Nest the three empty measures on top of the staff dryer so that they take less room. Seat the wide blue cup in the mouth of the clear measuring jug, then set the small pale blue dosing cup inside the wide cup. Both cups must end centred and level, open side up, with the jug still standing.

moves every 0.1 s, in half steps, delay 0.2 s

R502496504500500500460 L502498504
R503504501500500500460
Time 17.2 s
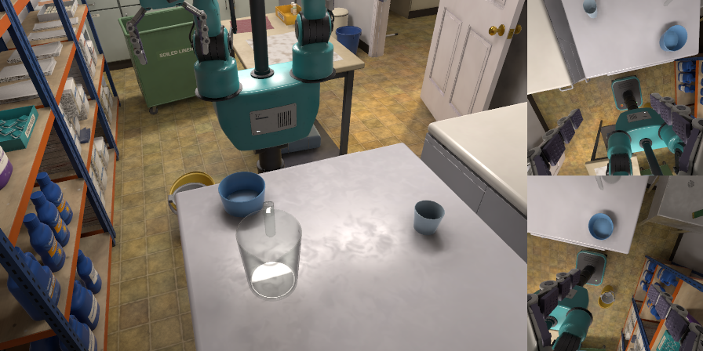C539 R447576448500600500403500474116e449525554 L547565478500600500403500474116e536525581

R506516499500500500460
R510538493496504497460
R516562488491508495460
R520586482486514493461 L499496503
R525604479483518492500
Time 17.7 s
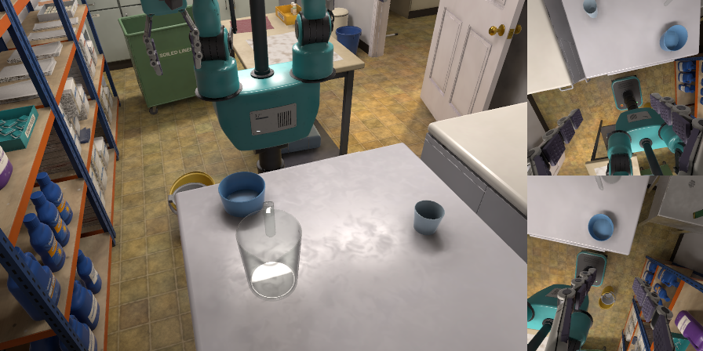C539 R448580447501600499403501475067e449526554 L547565478500600500403500474116e536525581

R528616476482520491500
R529620473480520492500
R529622473480520492500
R527622474480520490500
R527624474480520490500
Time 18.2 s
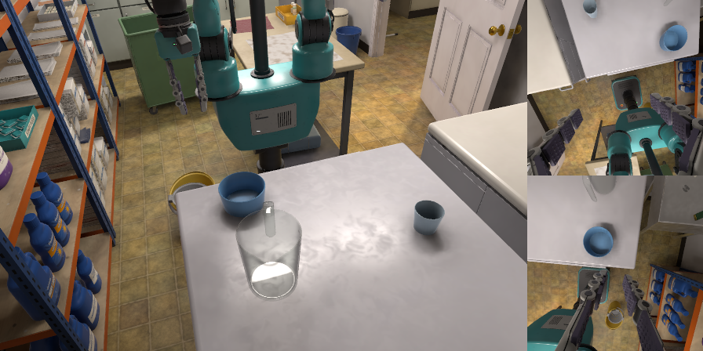C539 R454606441506599486401504489031e449525556 L547565478500600500403500474116e536525581

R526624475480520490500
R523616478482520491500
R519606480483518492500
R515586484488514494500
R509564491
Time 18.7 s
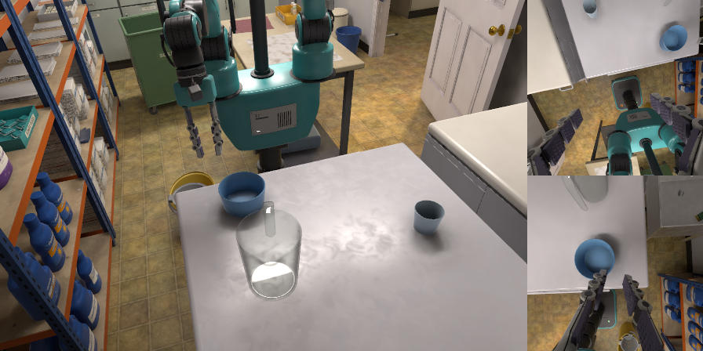C539 R459629436509596473400510501031e450526550 L547565478500600500403500474116e536525581

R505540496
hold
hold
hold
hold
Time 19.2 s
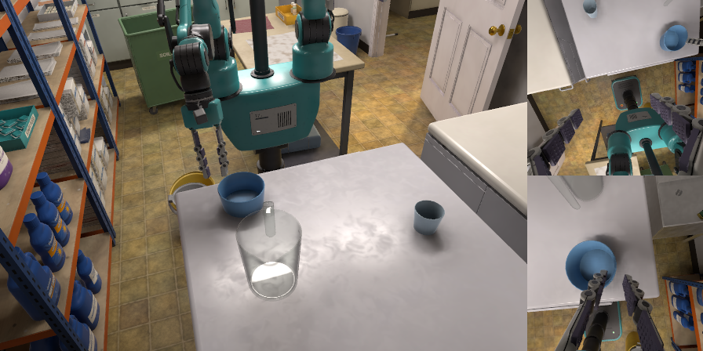C539 R460641433510594469401512505031e450528543 L547565478500600500403500474116e536525581

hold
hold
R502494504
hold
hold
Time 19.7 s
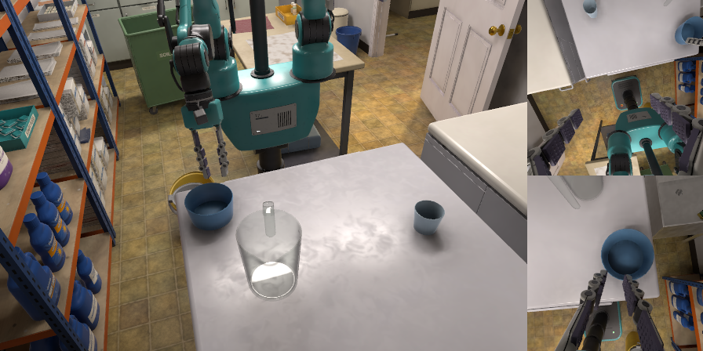C539 R460641433510595469401512505031e450528542 L547565478500600500403500474116e536525581

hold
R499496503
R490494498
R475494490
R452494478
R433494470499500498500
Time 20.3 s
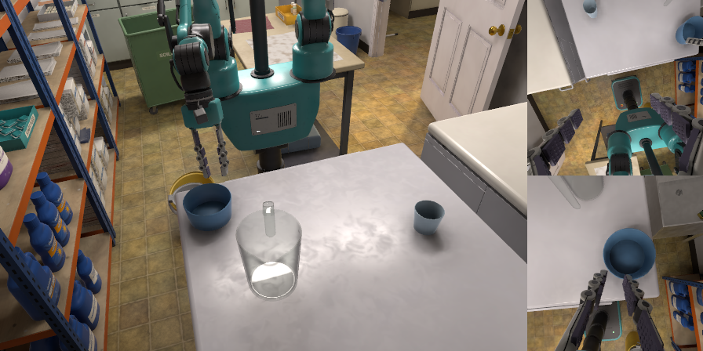C539 R460640433510595469401512505031e450528542 L547565478500600500403500474116e536525581

R418494463
R416496462
R429498467
R449500477498500501500
R472500487
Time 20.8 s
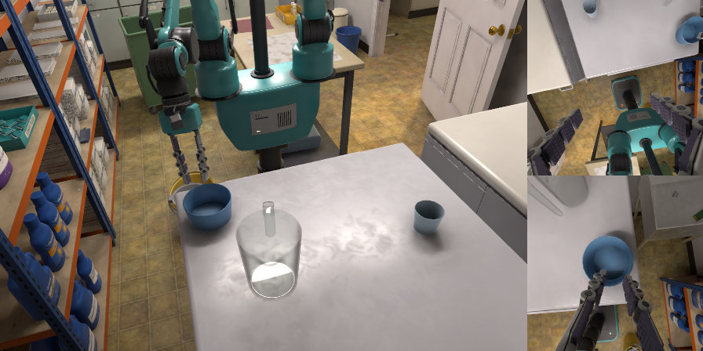C539 R447640427511594469401513505031e447530538 L547565478500600500403500474116e536525581

R488498497
hold
hold
hold
R502508499
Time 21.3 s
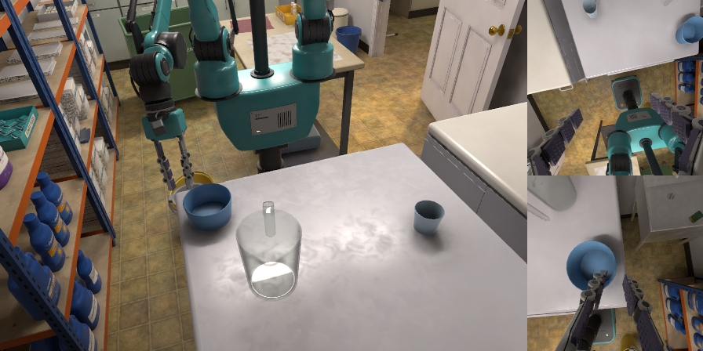C539 R440640424510594468401513505031e445531535 L547565478500600500403500474116e536525581

R504520494
R506534488501500502500
R507542486
R506540488
R505532491
R503518496
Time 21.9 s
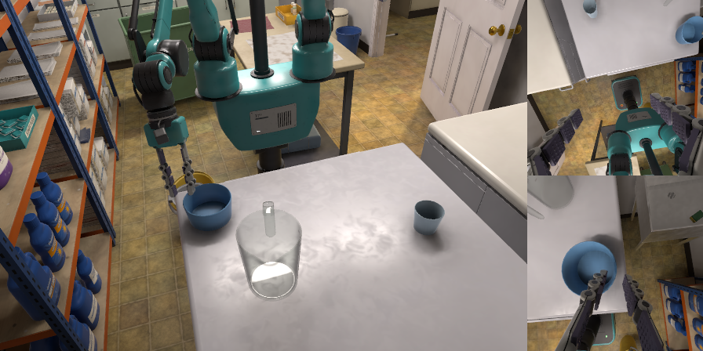C539 R441645422510594468401512505031e445533530 L547565478500600500403500474116e536525581

hold
hold
hold
hold
R501496502500500500468
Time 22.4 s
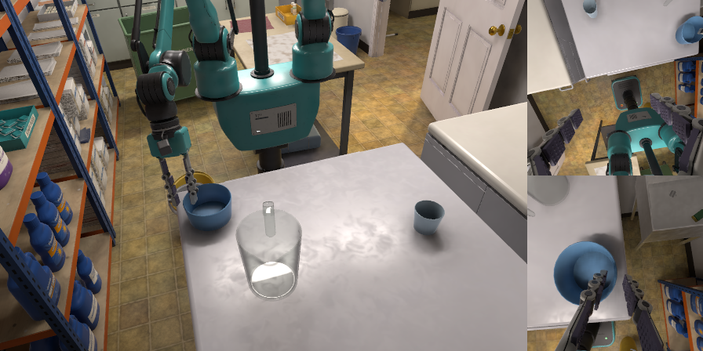C539 R441650420510594469401512505031e445535527 L547565478500600500403500474116e536525582

hold
hold
hold
hold
hold
R502490504
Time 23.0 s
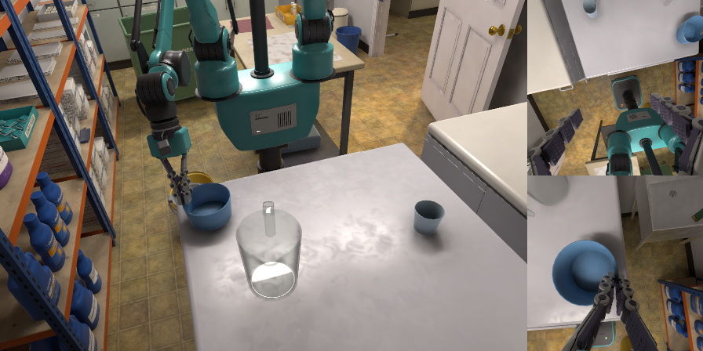C539 R441650420510594469401512505003e445535527 L547565478500600500403500474116e536525581

R502476504
R503454501
R505430497500502500500
R511406490
R521388479498504501500
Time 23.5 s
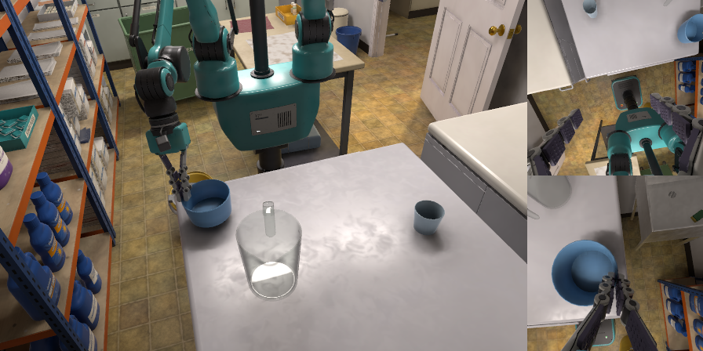C539 R441646420510595469401512505003e445534528 L547565478500600500403500474116e536525582

R530380466497506499500
R539382453497508499500
R550388441
R556396431500506500500
R563406423500506500500
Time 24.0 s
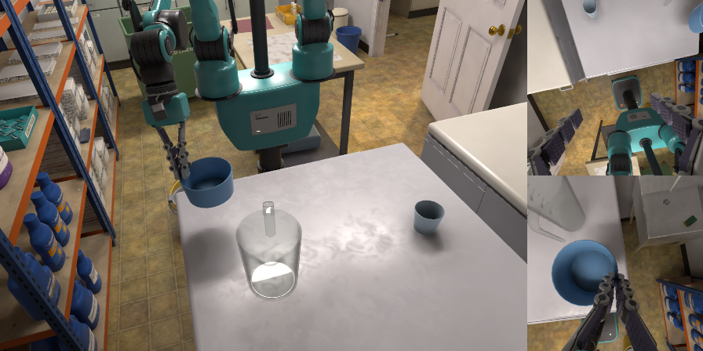C539 R446624414508595468401512509003e447531535 L547565478500600500403500474116e536525581

R567414417497508499500
R573426410497506499500
R575434407497506499500
R578446403497506499500
R582458402497506499500
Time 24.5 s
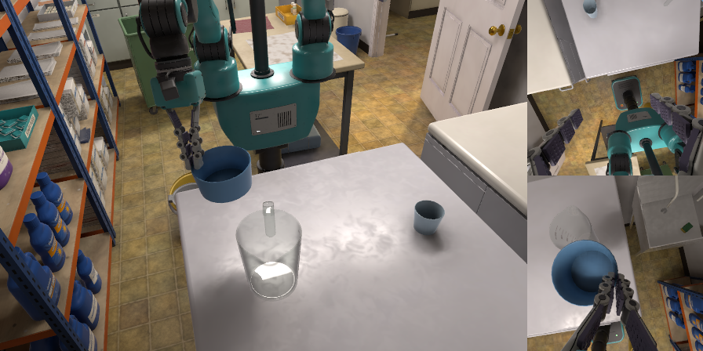C539 R459606397507595469402511513003e450535526 L547565478500600500403500474116e536525582

R579478405497506499500
R572498413497506499500
R559516432
R537526456
R521524479
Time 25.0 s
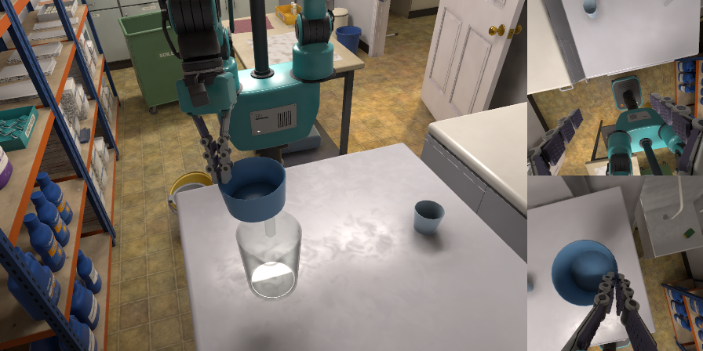C539 R475601377505595468402511517003e457551505 L547565478500600500403500474116e536525582

R508514494
hold
hold
hold
hold
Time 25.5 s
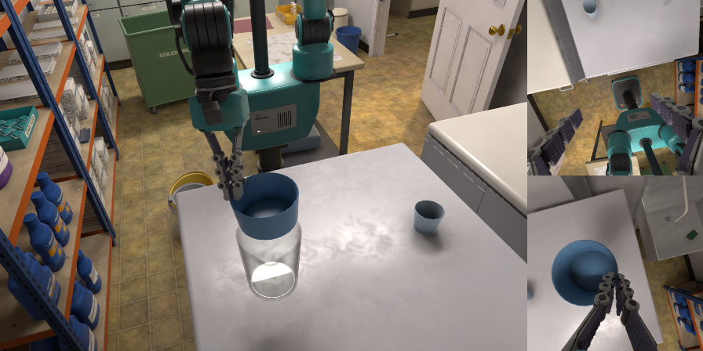C539 R479605373506594467402512518003e459558499 L547565478500600500403500474116e536525582

R502506504502500504500
R502518504503500507500
R504534503505500511500
R504546503506500513500
R504552503
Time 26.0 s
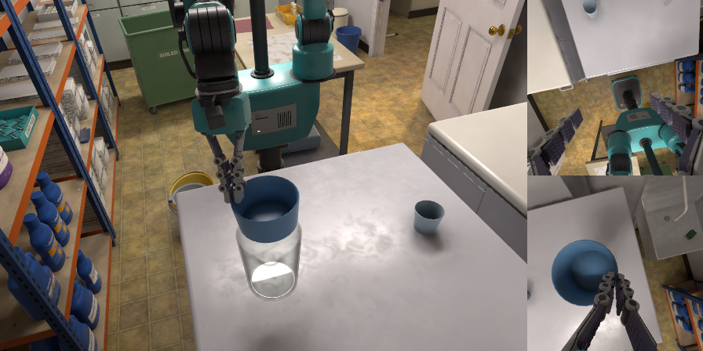C539 R479607373503595469402509518003e460559498 L547565478500600500403500474116e536525582

R502554504
R500548504
R500540504
R500530504
R500522504
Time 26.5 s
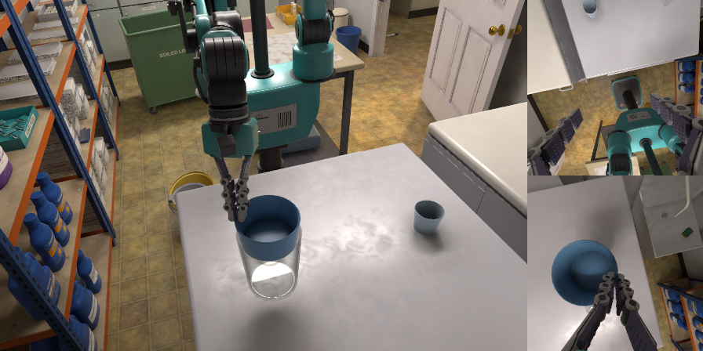C539 R479619373499596471402504518003e462561498 L547565478500600500403500474116e536525582

hold
hold
R499498503
hold
hold
R501498502500500500540
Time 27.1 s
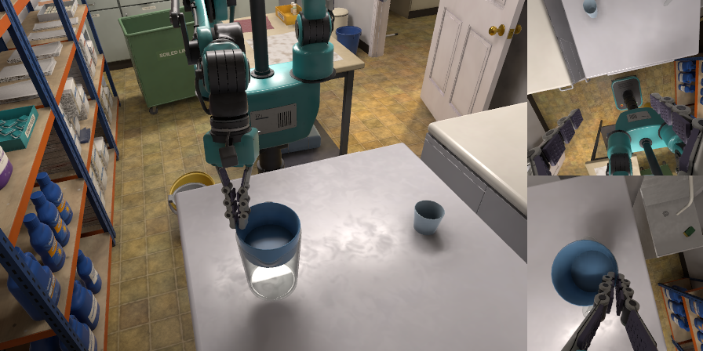C539 R479623373499596471402504518003e461561498 L547565478500600500403500474116e536525582

R501498502500500500540
R501498502500500500540
R499498503500500500540
R499498503500500500540
R499498503500500500540
R499498503500500500540
R502496504500500500540
R502496504500500500540
R502494504500500500531
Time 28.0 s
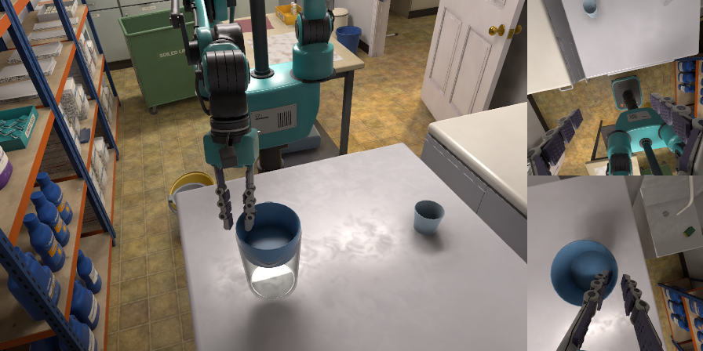C539 R479623373499596471402504518052e461561498 L547565478500600500403500474116e536525582

hold
hold
R499490503 L504496509
R499476503 L514494520500496500500
R510454506 L528492540500492500500
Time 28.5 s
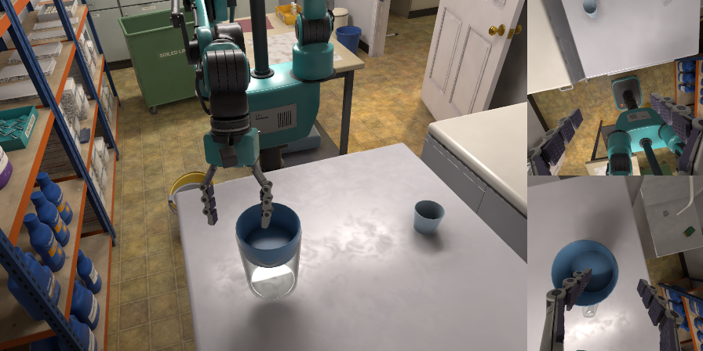C539 R479623373499596471402504518085e462561497 L547565478500600500403500474116e536525582

R527432514498498501500 L543488564500484500500
R556428524496496502500 L561484586500478500500
R590442537495492503500 L573480603500472500500
R616466544494488501500 L578480609500470500500
R631486548492488502500 L574480604500470500500
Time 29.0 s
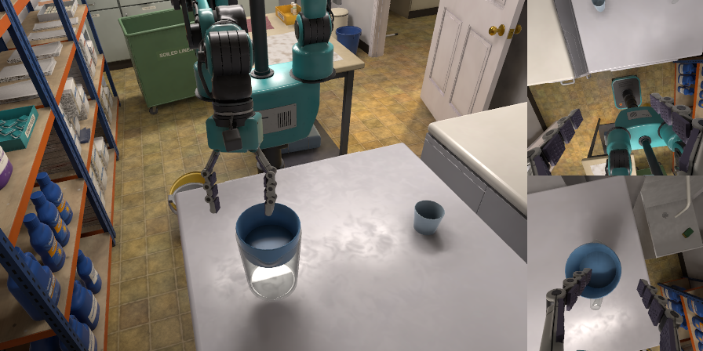C539 R483614374499596471402504517085e463560498 L553563486500600500406500467116e536524589

R634502549492486502500 L563484590500474500500
R634512549492486502500 L548486568
R633520548494486501500 L530490545501490497500
R633524548494486501500
R632530546494486501500 L505496511
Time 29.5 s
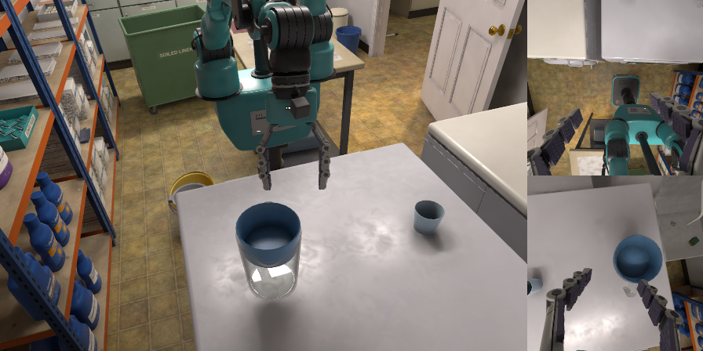C539 R511612384500594465400503507085e473553508 L568560507499600499414499449116e531525603

R631532547494486501500 L500496504502500499500
R629536547494488501500
R629538547494488501500
R628542546492486502500
R627546544494486501500
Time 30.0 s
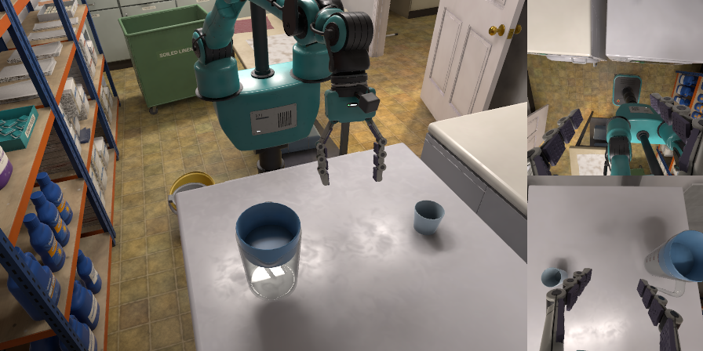C539 R538619393503592461400502498085e483554511 L569560509500600500414500448116e530525603

R626550542494486501500
R623556541494486501500
R615560538494488501500
R604564533494490501500
R582560523496492500500
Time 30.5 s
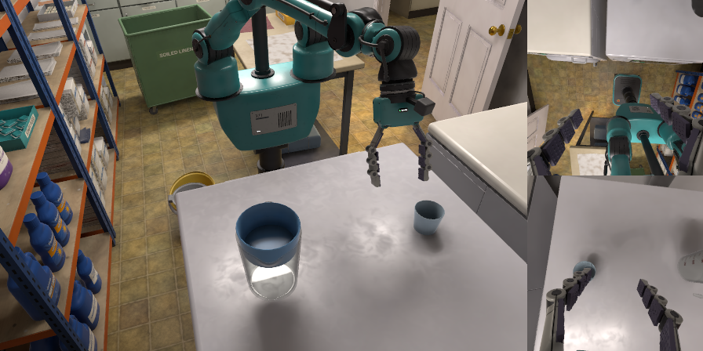C539 R564630402505590457401500488085e495561513 L569560509500600500414500448116e530525603

R553552513
R528538507
R510520502
hold
hold
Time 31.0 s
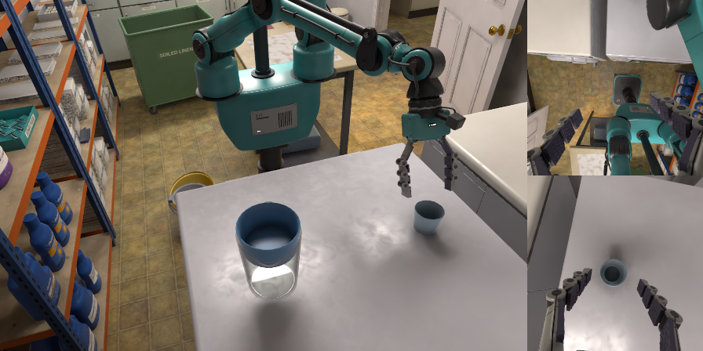C539 R578641405507589455401499484085e502569512 L569560509500600500414500448116e530525603

hold
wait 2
L496498502
R494496501 L495496503
L493496503
R494496501
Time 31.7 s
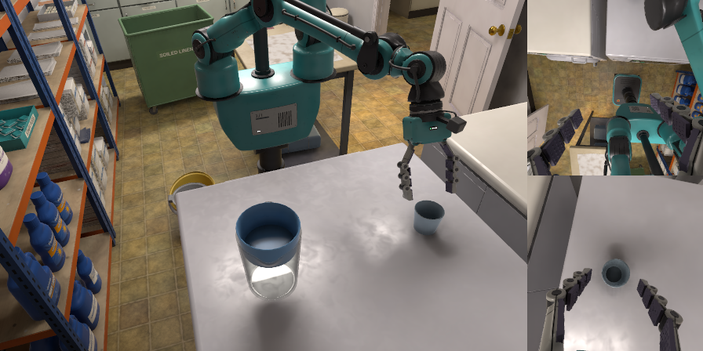C539 R579642405507589455401500484085e502569512 L569560509500600500414500448116e530525603

hold
hold
R496496502
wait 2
R496504497
R498516492
R501530484
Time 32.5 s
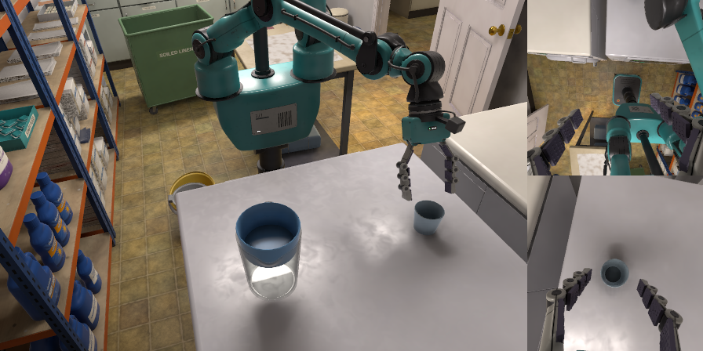C539 R578642405507589455401500484085e502569512 L569560509500600500414500448116e530525603

R501538479 L496496502
R502536481
R499528485
R498516492
hold
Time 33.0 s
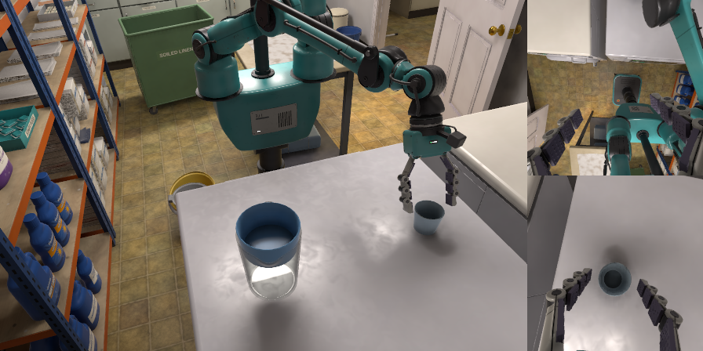C539 R579649402507589455401500484085e503575509 L569560509500600500414500448116e530525603

hold
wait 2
R498496501500500500469
hold
hold
R497496504
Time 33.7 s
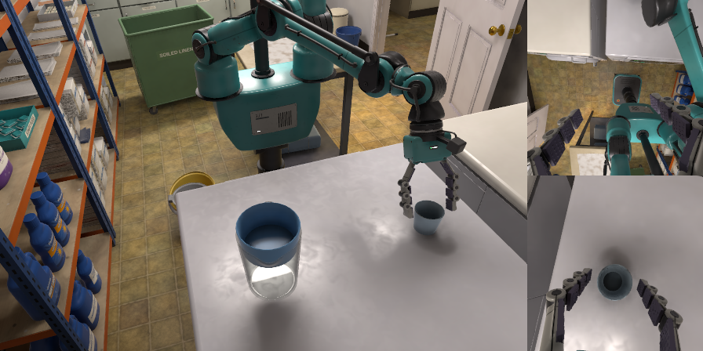C539 R579650401507589455401500484085e504577508 L569560509500600500414500448116e530525603

hold
hold
R496490502500500500493
R496476502
R488454497
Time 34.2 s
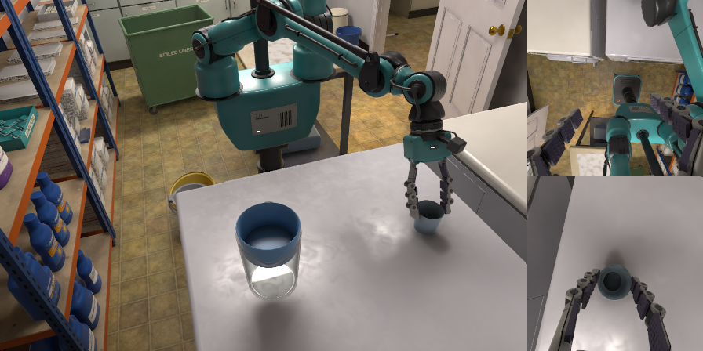C539 R579650401507589455401500484058e504577508 L569560509500600500414500448116e530525603

R470428492
R447410485
R423400477
R404400470
R392406465
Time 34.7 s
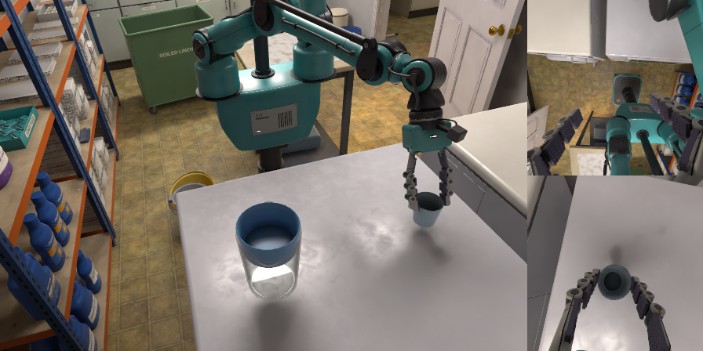C539 R576641399507589455401500484057e501573509 L569560509500600500414500448116e530525603

R385412464
R380418462
R377424461
R374428458
R371432457
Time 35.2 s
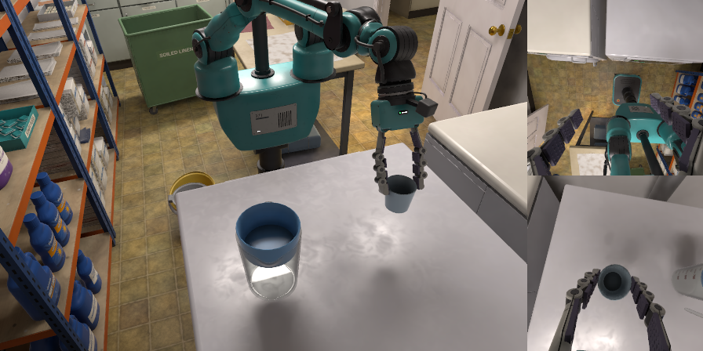C539 R555623392507589455401500484057e490561509 L569560509500600500414500448116e530525603

R369436458
R368440459
R368444459
R367448457
R364454456
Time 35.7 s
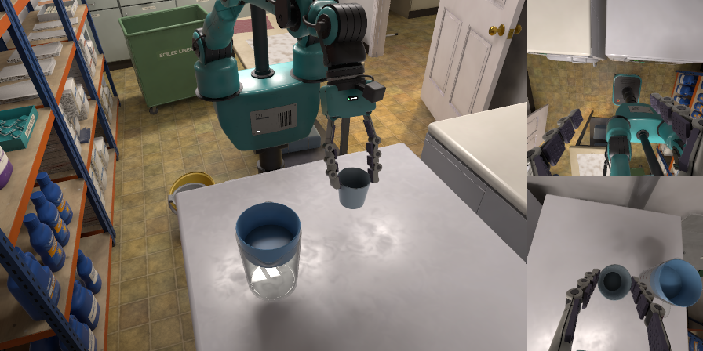C539 R529609383507589455401500484057e478554508 L569560509500600500414500448116e530525603

R367464457
R372478459
R393492466
R423510477
R455516488
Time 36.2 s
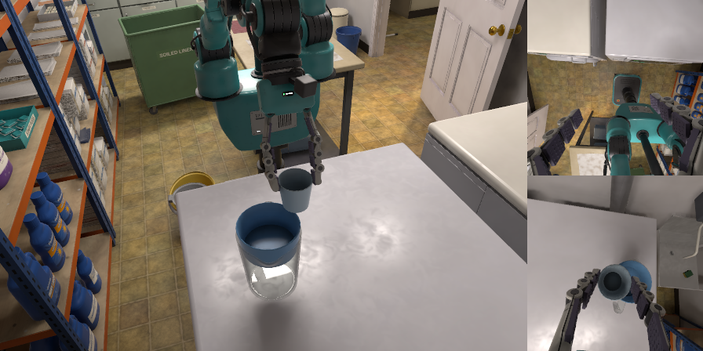C539 R503601373507589455401500484057e468554504 L569559509500600500414500448116e530525603

R478514495
hold
hold
hold
hold
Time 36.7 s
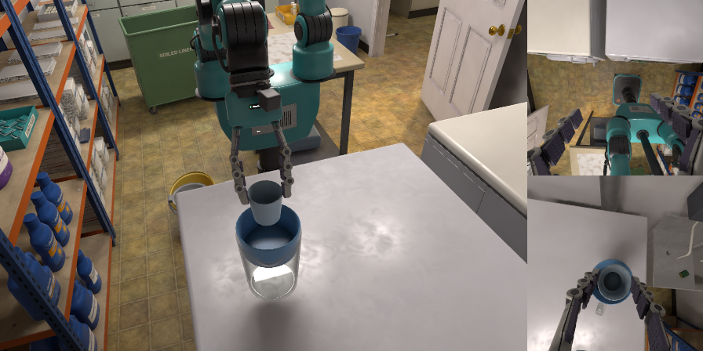C539 R492604370507589455401500484057e464555503 L569559509500600500414500448116e530525603

hold
hold
R504496505
hold
hold
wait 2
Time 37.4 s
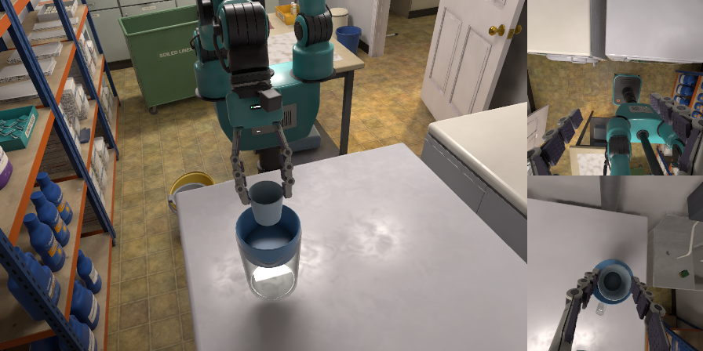C539 R493604370507589455401500484057e464555503 L569559509500600500414500448116e530525603

R497506504
R497518504
R496536502
R497550504
R497560504
R499562503
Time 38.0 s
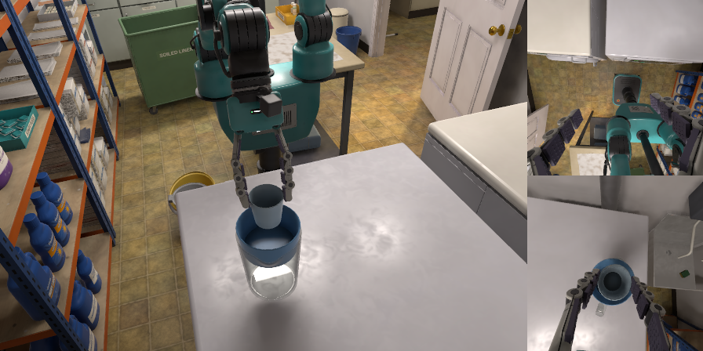C539 R493607370507589455401500484057e464555503 L569559509500600500414500448116e530525603

R499552503
R499540503
R499528503
R499520503
R499512503
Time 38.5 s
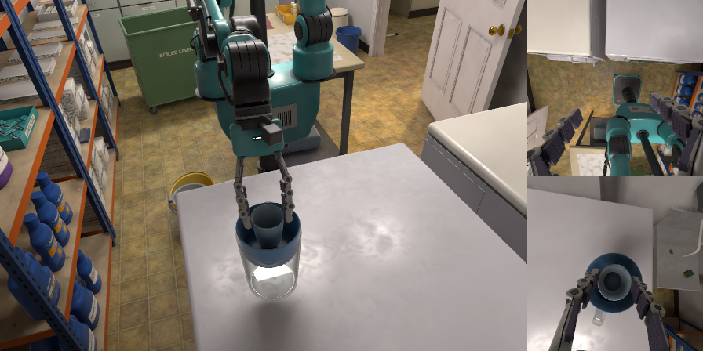C539 R492619370507589455401500484057e464555503 L569559509500600500414500448116e530525603

hold
hold
hold
R499496503500500500510
hold
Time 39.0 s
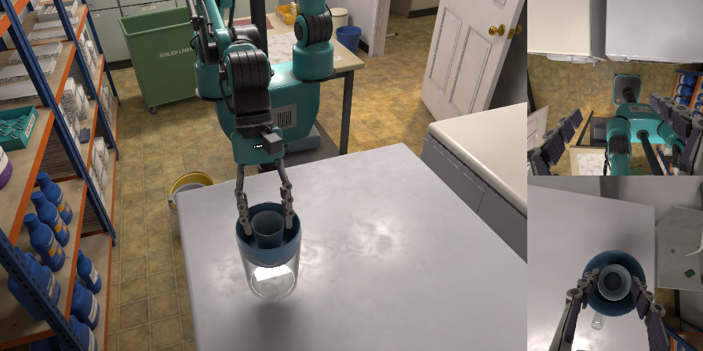C539 R492622370507589455401500484057e464555503 L569559509500600500414500448116e530525603

hold
hold
R500494504
R500482504
R500464504
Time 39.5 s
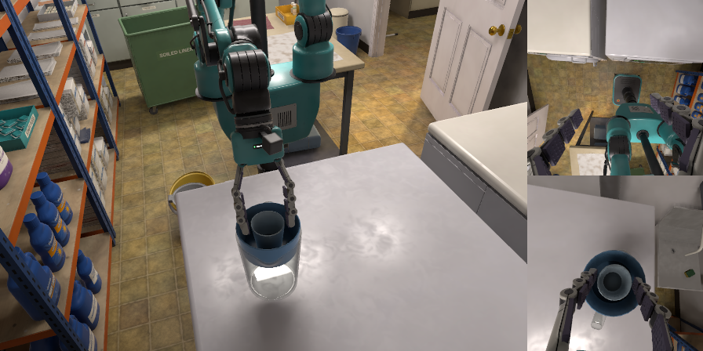C539 R492622370507589455401500484067e464555503 L569559509500600500414500448116e530525603

R499436512
R494412525
R489400552
R483398577
R480410594
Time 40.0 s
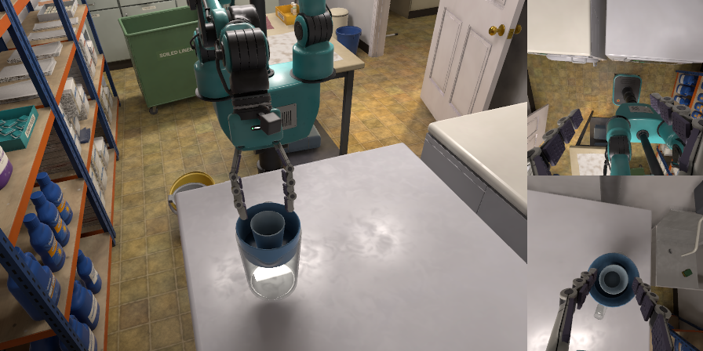C539 R492610373507589455401500484067e463551506 L569560508500600500414500448116e530525603

R480424598
R484444583
R487462561
R492478535
hold
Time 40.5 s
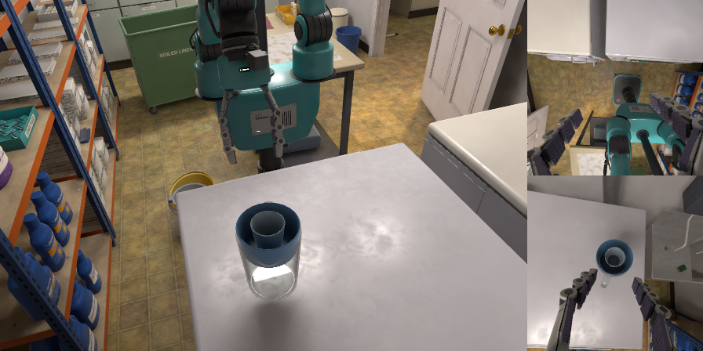C539 R488596389507589455401500484067e460539521 L569559509500600500414500448116e530525603

hold
hold
hold
hold
hold
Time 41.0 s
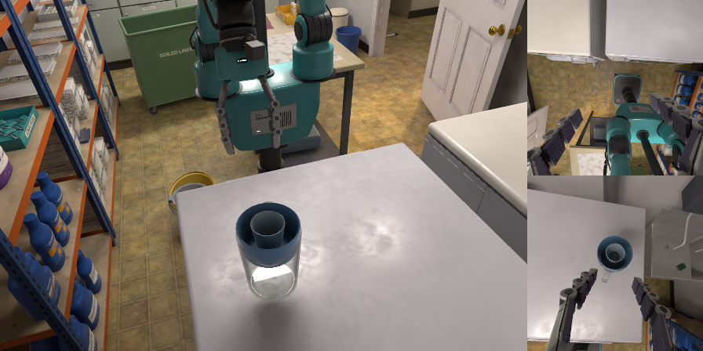C539 R488594392507589455401500484067e459536525 L569560509500600500414500448116e530525603

hold
hold
hold
hold
hold
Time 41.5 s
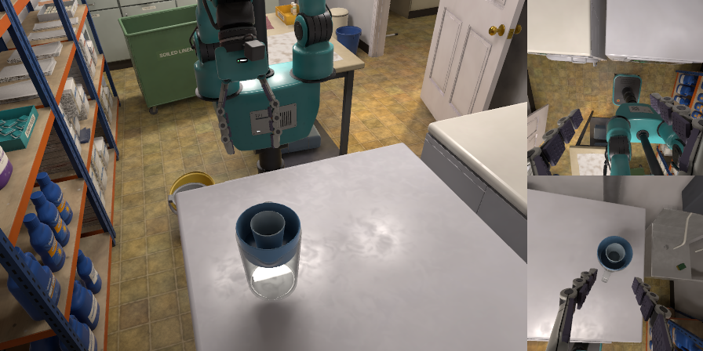C539 R488594392507589455401500484067e459536525 L569559509500600500414500448116e530525603

hold
hold
hold
hold
hold
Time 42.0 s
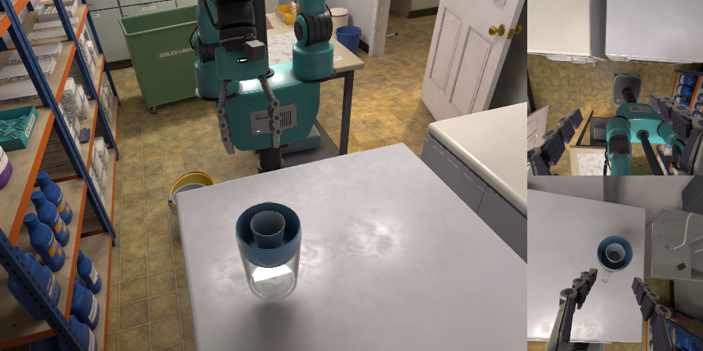C539 R488594392507589455401500484067e459536525 L569559509500600500414500448116e530525603

done
